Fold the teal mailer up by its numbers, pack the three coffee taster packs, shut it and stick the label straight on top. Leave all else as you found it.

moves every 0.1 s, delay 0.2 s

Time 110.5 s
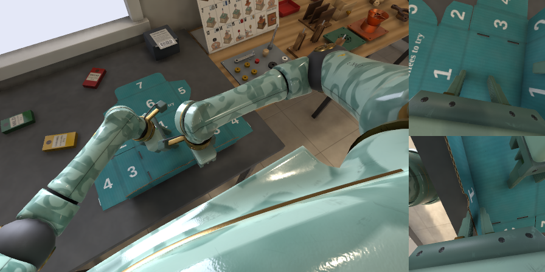C561 R494646306499600500452500588003e563577327 L474654327545586524547500412050e422598247 E470561

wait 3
R501500499499501499500
hold
hold
L485494498495489494500
L469479498491478486505
R500498499 L462466500489472481500
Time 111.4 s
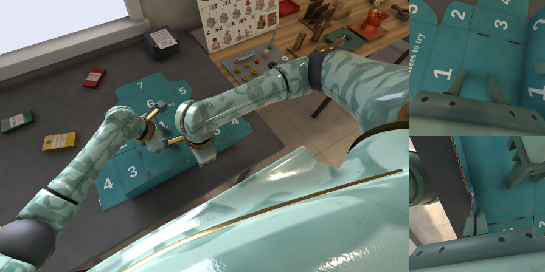C561 R494646305499600500452499588002e562577327 L473653327545586524548499413050e421598246 E470561

R500495499 L461466499487471479510
R500489501 L460470499484469477500
R500484501 L457475499482467475503
R499479501 L454479498480465473500
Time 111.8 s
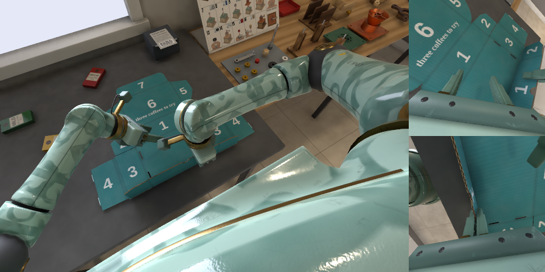C561 R495645305500600500453500588002e562576328 L457641327557576530575467442060e409597238 E470561

R499477501 L451483497478465472504
R499475502 L449486497478465472500
R499475502500499500500 L450491498480467474504
R499473501 L461507498485475481500
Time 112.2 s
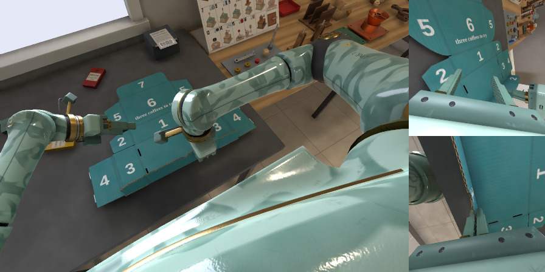C561 R494636306500600500453500588002e562570331 L436632326567562540568427500067e399595230 E470561

R499471500 L476523499490485488500
R500473501 L496531503495493494500
R500479501 L511530507
R500488500 L525519513
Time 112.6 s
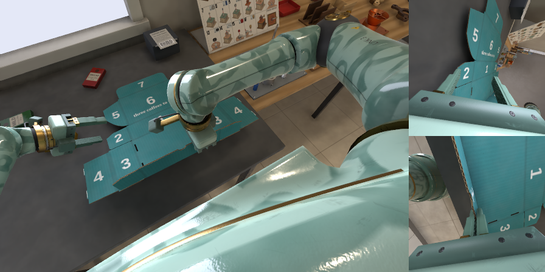C561 R494625306500600500452500588002e561564333 L422635326567555549543416534071e398595228 E470561

R500497499 L532507517501500501500
R500509499 L528503515502501502500
R501520499 L520505509502502502489
R501529498503500502500 L510507503503503503500
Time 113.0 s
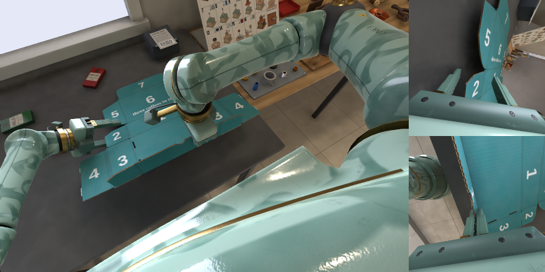C561 R494620307500600500452500588002e561561334 L432644332567554550542416535071e407598235 E470561

R502536496508500505500 L504509499504503503479
R504538493517500509500 L500509497504503503500
R506536491524499513500 L499509497504503503481
R506534490527499515500 L498508498504503503500
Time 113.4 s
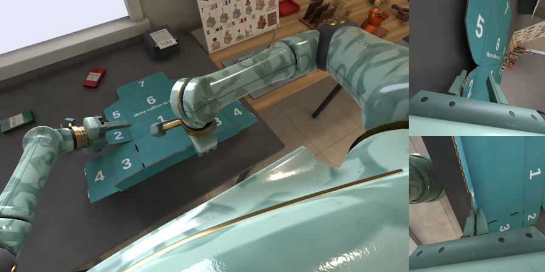C561 R494634306495599509453490588002e564572329 L436648333567554550546416529039e410599236 E470561

R506531489527499514500 L498508498503503503480
R503518491517499509500
R502505496506499503500 L499501499
R501500499
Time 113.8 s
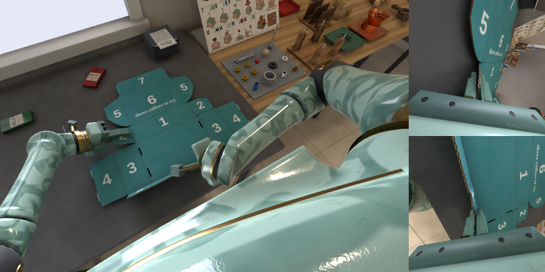C561 R496648302475586545460448576002e567587319 L435651332567555550551417523002e411599237 E470561

hold
hold
R501499499498499498540
R501495499495499497540
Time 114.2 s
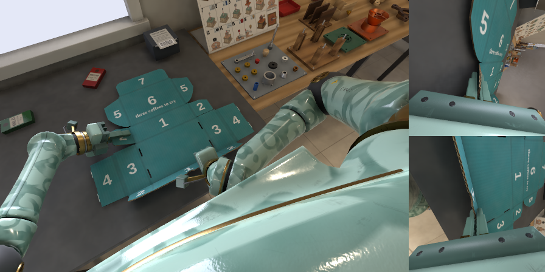C561 R496648302474584547460446575002e567587319 L435652332567555550551417523002e411599237 E470561

R501483500487500492540
R498471503479501488539
R493467508476507489500 L500500500501500500500
R487469514479516494509
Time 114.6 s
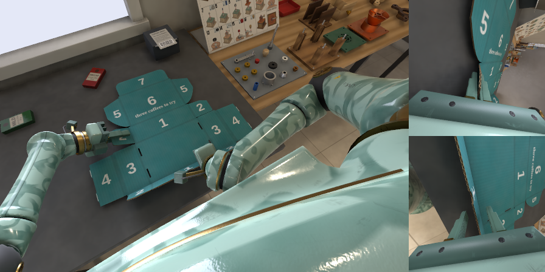C561 R497643302481592535457461581059e566581324 L435651332567555550551417523002e411599237 E470561

R483482519486532502500
R481497522492547508507
R481505523496554510500
R482506523497555510508
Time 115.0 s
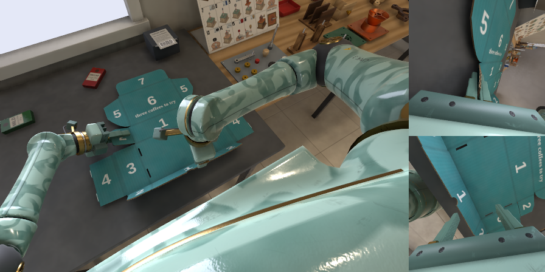C561 R491633308492599513489486598089e563575328 L435652332567554550551417522002e411599237 E470561

R483507522497554510500
R484508522498552509503
R486518519498541507500
R488529516499527505500 L500499500501501501510
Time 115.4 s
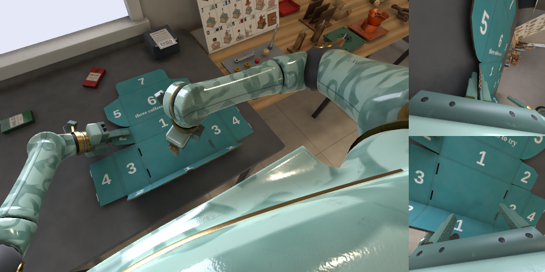C561 R483637319490598516566494575100e558578327 L435652332567554550551417522002e411599237 E470561

R491535511500513503500 L501498499504503503504
R493536507 L502495499508506506496
R497530503 L503492497513511511500
R499522500 L504489495518515515500
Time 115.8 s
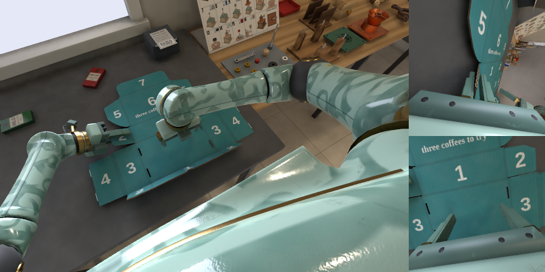C561 R478649325491598518588500547100e554585323 L435651332567554550554417517004e411599236 E470561

R501513499e499503498 L506485492523520517500
R501509499 L507482490526523519500
R501510499 L509483488528525520500
L511485487529527520500
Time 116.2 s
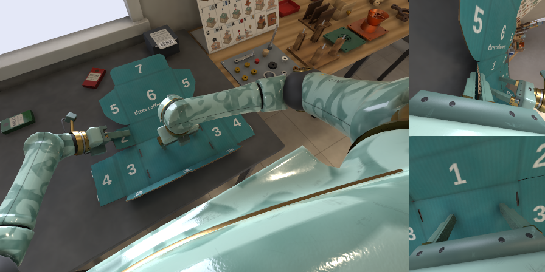C561 R477655326490598519588500547100e554586322 L436647330567555550571433479009e409601231 E470561

L512488487529529519500
L514490487528530518500
L516493483525529515500
L517497481521526511500
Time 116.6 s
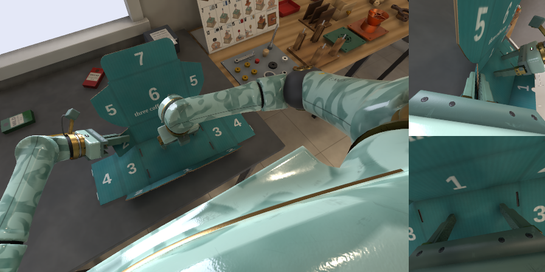C561 R477655326490598519589500547100e554586322 L439642323568556547568475431009e408603225 E470561

L513498487513517505500
hold
L508499498500503498500
hold
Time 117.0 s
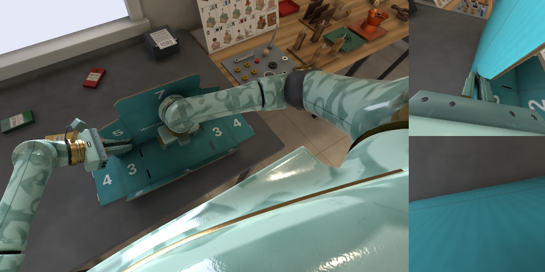C561 R477655326489598518588501548100e554586322 L442642317571556542547505412011e407604222 E470561

L505499497499502498531
L492503489496501500500
L479507481493500502527
L489503484493499504500
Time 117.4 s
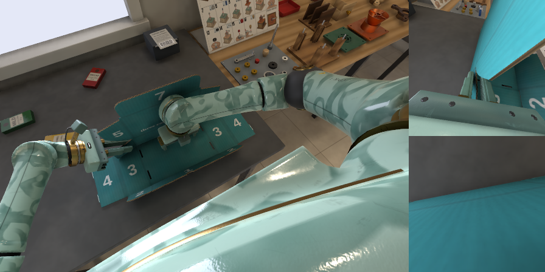C561 R477655326490598518588500548100e553586322 L441642315571557541547504412043e406604221 E470561

L512495494495499505500
L529493511497500503500
L535496525
L530506530
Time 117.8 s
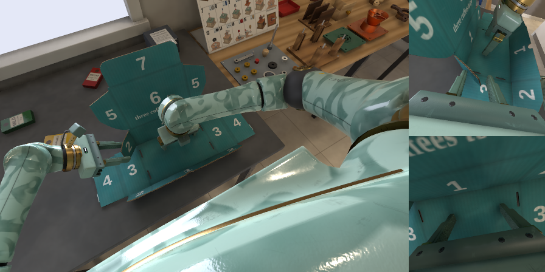C561 R477655326490598518588500548100e553586323 L443641313567564538548501412044e404603220 E470561

L522515529
L513519523
L506516514500500500489
L494498499
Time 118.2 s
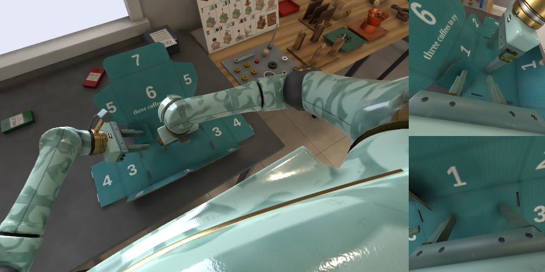C561 R477655326490598518588500548100e553586322 L454646324567564537548500412044e413603232 E470561

L484482485500500501479
L474481480
L468487481500500500486
L467494480
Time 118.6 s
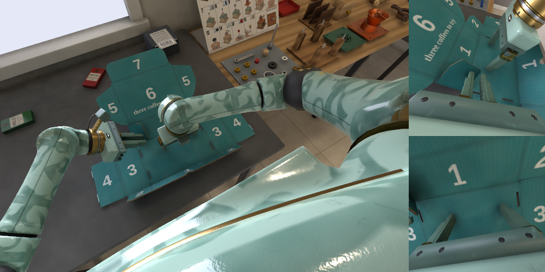C561 R477655326490598518588500548100e553586323 L448642320566565537548501412014e408602228 E470561

L469500476e486498477
L476504468
L483506461
L486506457
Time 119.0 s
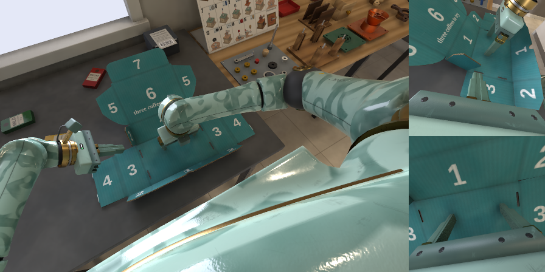C561 R477655326490598518588500548100e553586322 L435641309567565537548501412000e401601216 E470561

L488506459
L493504475
hold
L500501501
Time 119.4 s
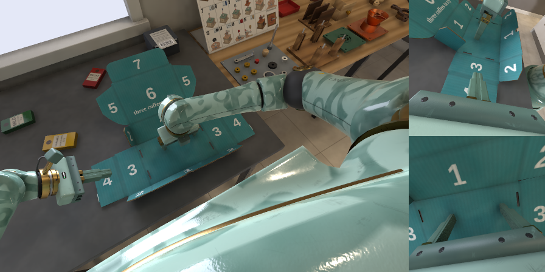C561 R477655326490598518588500548100e553586323 L430643293566565538548502412000e397600201 E470561

hold
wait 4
L499500502
L499501503
hold
